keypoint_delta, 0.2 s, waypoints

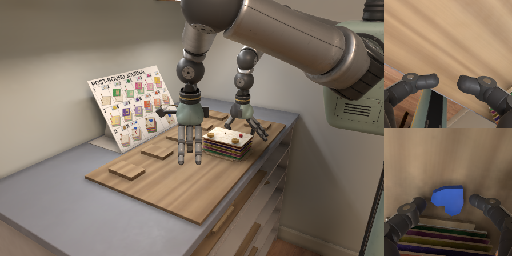R 203 479 1116, 1 100 0, 96 -1 -29, 52, tips 0 -36 145, 23 103 129, 0 34 147, -23 103 129. L -3 382 795, 0 100 0, -1 0 100, 19, tips 0 20 128, 23 -101 131, 0 -18 131, -23 -102 129. Base. Camera 1373, 0 37 93, 100 -1 0

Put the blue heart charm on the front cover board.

R500504500503501500495501502t500500500i500500500m500500500r500500500 L500500500t500500500i500498497m500500500r500501501 B500500500
